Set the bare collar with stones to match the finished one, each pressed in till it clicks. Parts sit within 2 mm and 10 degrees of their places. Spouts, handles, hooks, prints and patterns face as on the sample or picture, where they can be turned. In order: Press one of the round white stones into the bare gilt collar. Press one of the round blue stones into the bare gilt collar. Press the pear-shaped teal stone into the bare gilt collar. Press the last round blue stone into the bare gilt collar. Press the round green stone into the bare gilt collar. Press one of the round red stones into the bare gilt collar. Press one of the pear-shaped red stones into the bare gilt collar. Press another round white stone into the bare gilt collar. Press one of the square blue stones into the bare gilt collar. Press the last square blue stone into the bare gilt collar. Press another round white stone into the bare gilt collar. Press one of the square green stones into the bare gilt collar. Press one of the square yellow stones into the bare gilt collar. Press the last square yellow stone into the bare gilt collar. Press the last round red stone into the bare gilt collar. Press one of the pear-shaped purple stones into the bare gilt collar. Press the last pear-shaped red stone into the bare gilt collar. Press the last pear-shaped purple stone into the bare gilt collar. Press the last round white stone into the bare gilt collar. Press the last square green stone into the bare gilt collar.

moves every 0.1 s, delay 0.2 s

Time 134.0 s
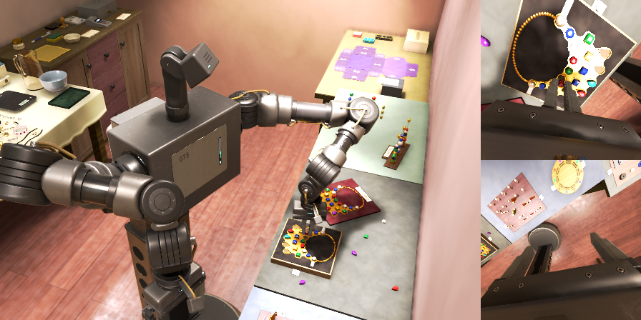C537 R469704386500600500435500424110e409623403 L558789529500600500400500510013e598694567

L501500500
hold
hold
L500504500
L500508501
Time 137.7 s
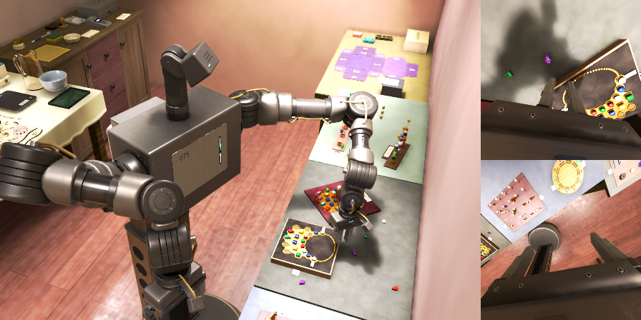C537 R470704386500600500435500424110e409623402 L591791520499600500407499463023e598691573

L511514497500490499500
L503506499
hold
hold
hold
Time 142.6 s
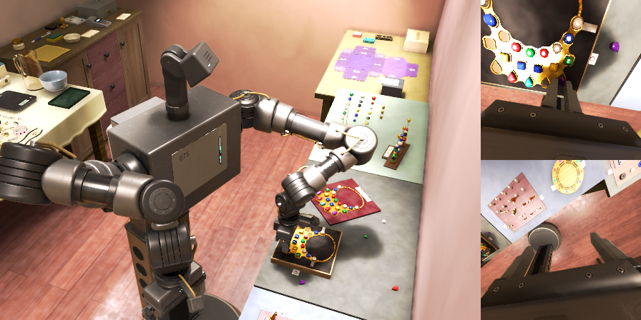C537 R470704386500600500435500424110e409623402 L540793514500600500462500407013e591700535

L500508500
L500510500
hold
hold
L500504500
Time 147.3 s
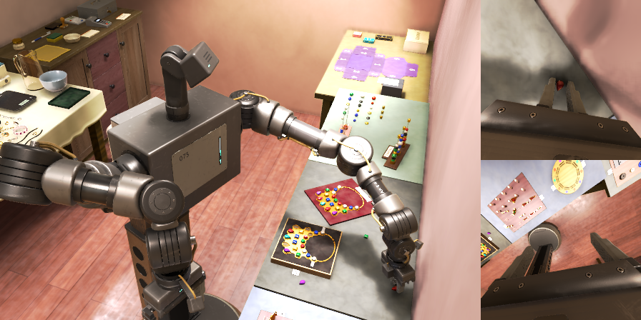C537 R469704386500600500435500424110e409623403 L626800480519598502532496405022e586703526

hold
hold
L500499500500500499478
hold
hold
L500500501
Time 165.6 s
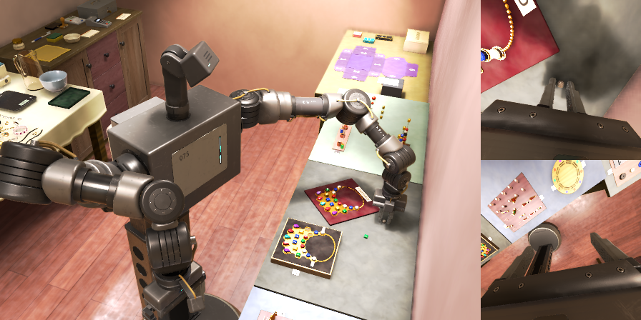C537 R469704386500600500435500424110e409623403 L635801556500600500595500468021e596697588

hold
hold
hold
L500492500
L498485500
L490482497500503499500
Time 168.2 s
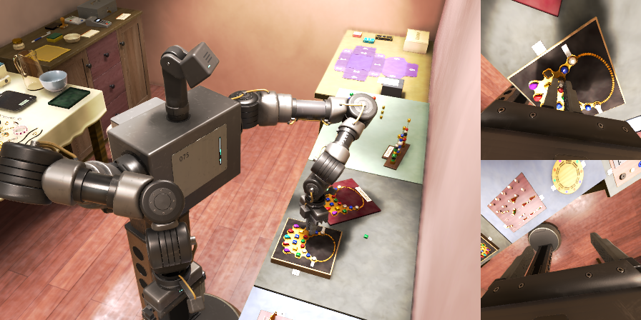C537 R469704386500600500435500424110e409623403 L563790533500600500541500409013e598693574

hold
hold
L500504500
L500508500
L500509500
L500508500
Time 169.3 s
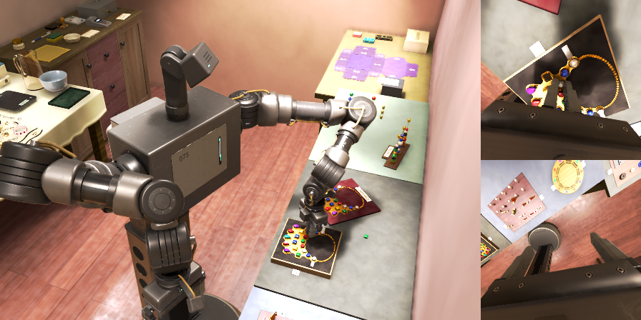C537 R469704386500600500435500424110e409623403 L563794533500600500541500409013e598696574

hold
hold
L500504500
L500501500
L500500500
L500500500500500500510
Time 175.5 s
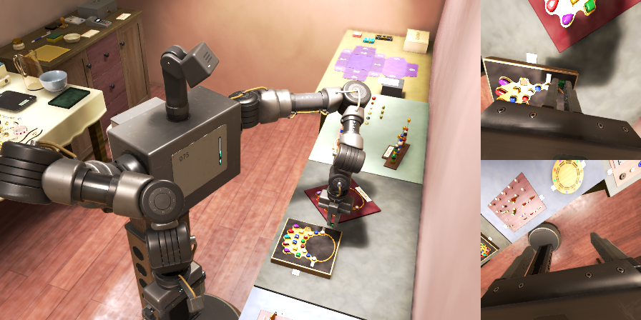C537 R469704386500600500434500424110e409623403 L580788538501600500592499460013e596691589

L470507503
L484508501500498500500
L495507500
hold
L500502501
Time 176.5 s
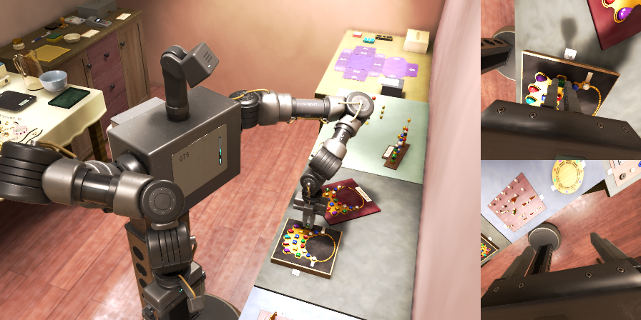C537 R469704386500600500435500424110e409623403 L561791539500600500594500465013e597696581

L500509500
L500507500
L500507500
L500507500e500501498
L500508500e500502498
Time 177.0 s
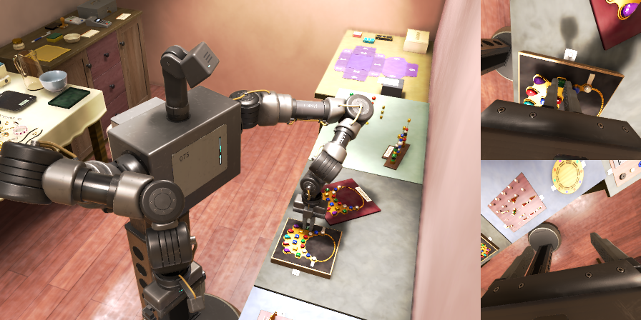C537 R469704386500600500435500424110e409623403 L561794539500600500593500464013e597698581

L500509500
hold
hold
L500508500
hold
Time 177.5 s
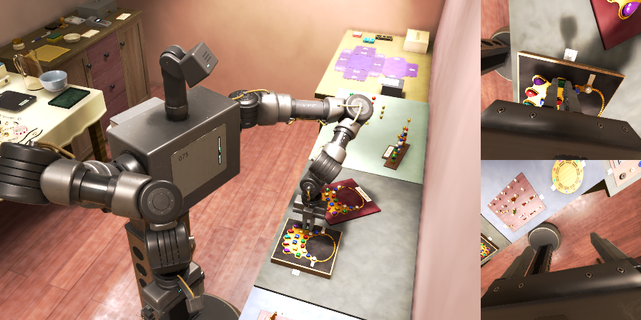C537 R469704386500600500435500424110e409623403 L561794539501600500593499464013e597698581

hold
L500504500
L500501500
L500500500
L500500500500500500510
L500500500500500500503
hold
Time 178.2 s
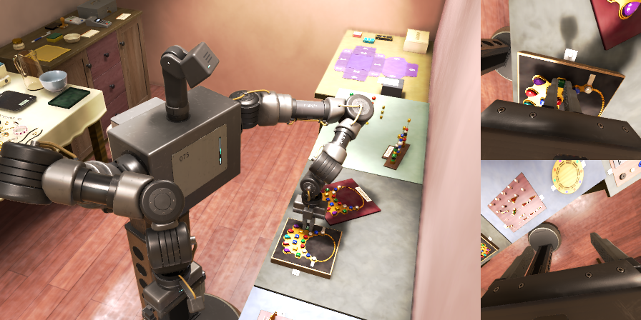C537 R470704386500600500435500424110e409623403 L561794539500600500593500464013e597698580

hold
hold
hold
hold
L499493500
L500486499
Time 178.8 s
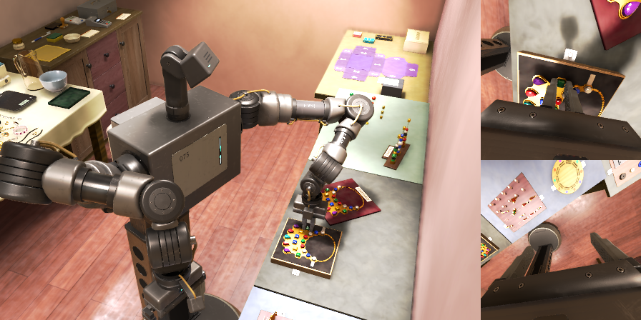C537 R470704386500600500434500424110e409623403 L561794539500600500593500464016e597698580

L504479498
L509474496500500500540
L514467493500500500540
L518461490500500500540
L521458488500500500540e498463505
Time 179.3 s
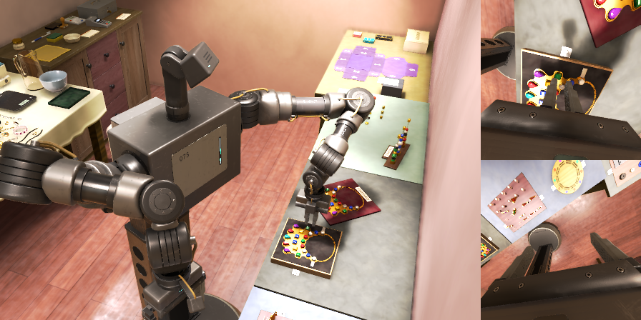C537 R469704386500600500435500424110e409623403 L564785538500600500593500464019e597692582

L521460488500500500539e497459504
L518467490e496466501
L513475493
L508486496
hold
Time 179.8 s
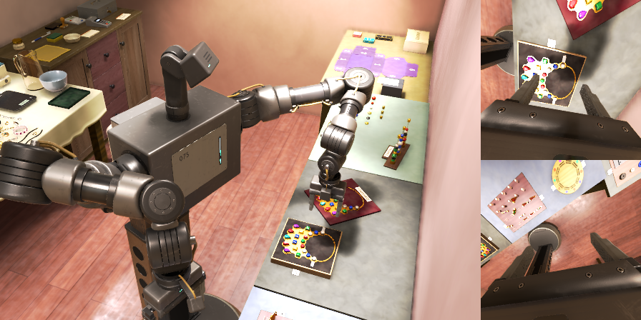C537 R469704386500600500435500424110e409623403 L573767533500600499593500464080e596675584

hold
hold
hold
hold
hold
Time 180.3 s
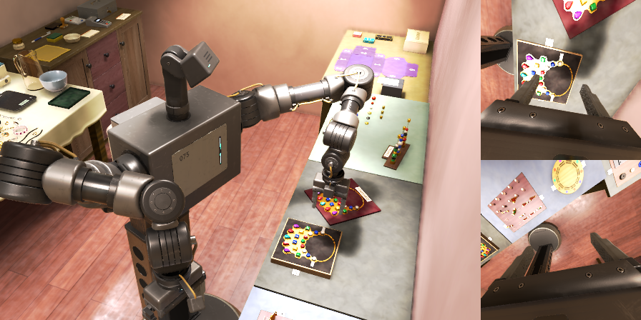C537 R470704386500600500435500424110e409623403 L574764532500600500593500464080e596673584

hold
hold
hold
hold
hold
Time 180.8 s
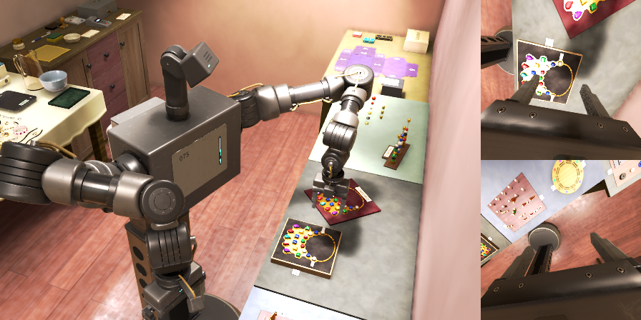C537 R469704386500600500435500424110e409623403 L574764532500600500593500464080e596673584

done
